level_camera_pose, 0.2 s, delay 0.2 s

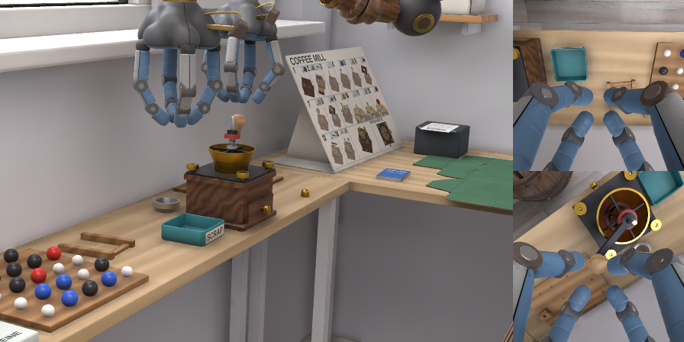R -24 236 1645, -2 99 -16, -97 3 26, 44, tips 0 -36 178, 27 0 177, 0 28 177, -27 0 177. L -119 232 1365, 0 100 -1, 32 0 -95, 25, tips 0 22 179, 22 0 179, 0 -22 179, -22 0 179. Camera 461, 1 23 97, 100 -4 0
R494559661498599484403503526044t500500500i500500500m500500500r500500500 L470558591500600499532500405025t500500500i500500500m500500500r500500500

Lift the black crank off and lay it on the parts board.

R494561661498599483404502527043t500503501i503500501m500503501r497500501 Lr499500500
